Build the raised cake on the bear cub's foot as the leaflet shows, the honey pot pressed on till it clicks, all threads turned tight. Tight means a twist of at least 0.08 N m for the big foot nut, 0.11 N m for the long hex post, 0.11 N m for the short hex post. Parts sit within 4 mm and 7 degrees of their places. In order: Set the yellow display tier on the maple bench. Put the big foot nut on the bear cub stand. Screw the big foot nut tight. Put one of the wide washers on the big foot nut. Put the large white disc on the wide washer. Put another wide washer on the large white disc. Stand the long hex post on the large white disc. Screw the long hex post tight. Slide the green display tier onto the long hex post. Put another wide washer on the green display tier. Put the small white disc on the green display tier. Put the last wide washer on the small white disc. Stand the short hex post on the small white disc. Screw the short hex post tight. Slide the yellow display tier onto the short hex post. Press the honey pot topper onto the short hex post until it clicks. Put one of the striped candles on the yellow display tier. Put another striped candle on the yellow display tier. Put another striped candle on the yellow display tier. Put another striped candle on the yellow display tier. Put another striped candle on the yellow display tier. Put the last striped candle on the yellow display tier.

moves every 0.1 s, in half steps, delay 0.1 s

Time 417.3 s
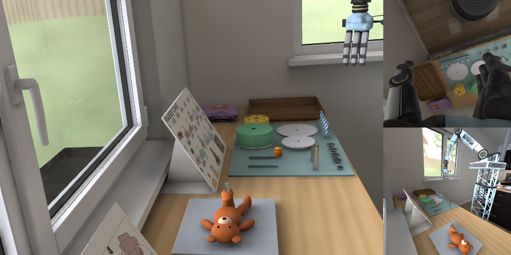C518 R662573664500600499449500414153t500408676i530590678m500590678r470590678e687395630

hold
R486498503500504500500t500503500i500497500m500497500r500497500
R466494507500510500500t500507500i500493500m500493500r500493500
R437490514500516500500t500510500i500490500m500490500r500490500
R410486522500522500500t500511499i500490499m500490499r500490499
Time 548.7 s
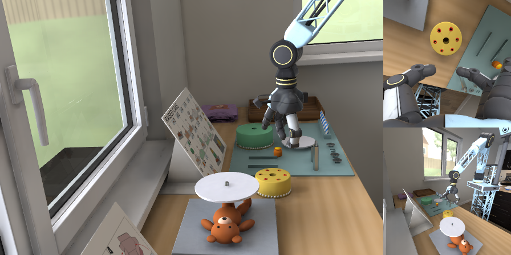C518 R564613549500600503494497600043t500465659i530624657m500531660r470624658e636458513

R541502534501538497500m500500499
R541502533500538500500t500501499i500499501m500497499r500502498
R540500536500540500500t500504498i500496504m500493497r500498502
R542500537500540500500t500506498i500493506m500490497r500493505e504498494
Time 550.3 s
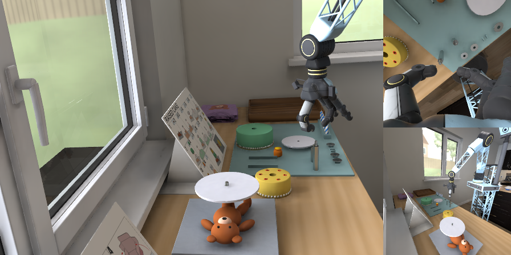C518 R598614578504600502588496547043t500466658i530624657m500531660r470623659e637456516

R542510535500538500500
R542514535500540500500
R540520536500540500500
R541528534499538498500
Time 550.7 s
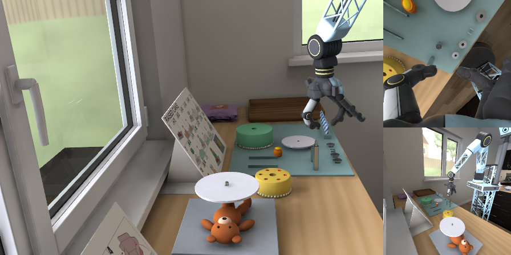C518 R606616586504600501598496521043t500466658i530624657m500531660r470623659e635457520

R540538536499538498500e464530524
R540550536500538500500
R536568531502534499500
R529582525502526499500
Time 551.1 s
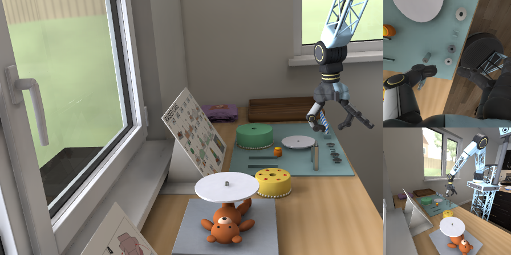C518 R615625593504600499600496493043t500466658i530624657m500531660r470623659e626464527

R517576517500516500500
R509556507500508500500
R504528500
R502510499
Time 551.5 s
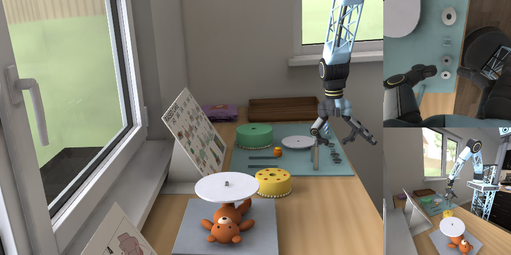C518 R618639596505600499598495483043t500466658i530624657m500531660r470623659e619472535

hold
hold
hold
hold
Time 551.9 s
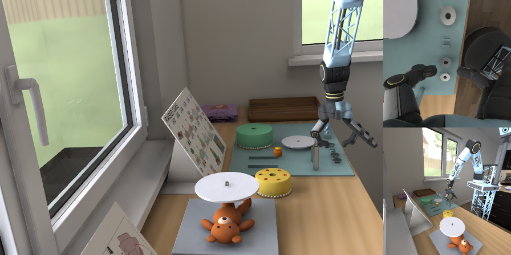C518 R618640596505600499598495483043t500466658i530624657m500531660r470623659e619472535

hold
R498514501
R498530501e482524509
R500536500
R500532500
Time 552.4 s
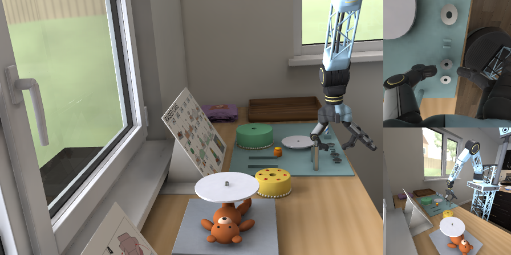C518 R618645596505600499598495483043t500466658i530624657m500531660r470623659e616476537

R500522500
R501516502
R500508500
hold
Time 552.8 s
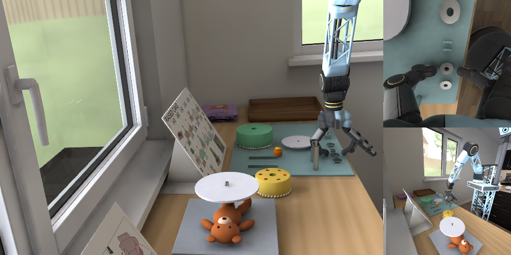C518 R618648596505600499598495483043t500466658i530624657m500531660r470623659e615479539

hold
Rt500503500m500498500r500502498
Rt500507500m500495500
Rt500510500m500491500
Rt500511500m500489500
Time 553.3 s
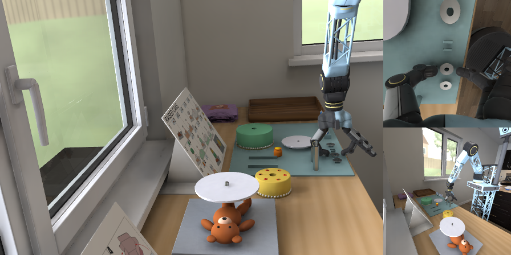C518 R618648596505600499598495483033t500471658i530624657m500527660r470622659e615478539

Rt500500499i500500501m500498499r500502498
Rt500500499i500494505m500497498r500498501
Rt500500498i500493506r500495504
Rt500502499i500490508m500496499r500494505
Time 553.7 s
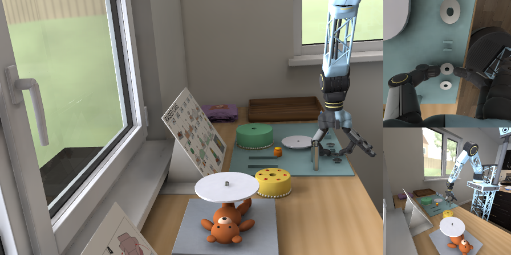C518 R618648596505600499598495483026t500474658i530618663m500523659r470617664e615478539

Rt500503499i500495503r500496503
Ri500498501m500496499r500497502
Ri500501499
R500500500i500503498r500497502
